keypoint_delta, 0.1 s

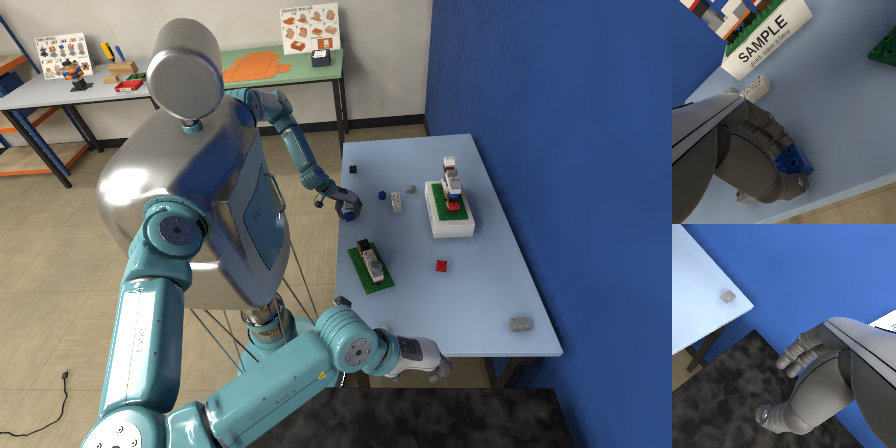R 66 636 250, 0 100 0, 100 0 9, 47, tips 15 16 124, 21 78 125, 4 78 125. L -53 906 951, 0 100 0, -98 0 -19, 30, tips 16 -24 124, 21 -70 125, 4 -69 125. Base. Camera 926, -8 70 71, 99 11 0

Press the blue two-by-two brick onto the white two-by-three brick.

R500500500496500500505500500t500500500i500500500 L500500500517500503484500497t500498500i500504500m500502500 B500500500
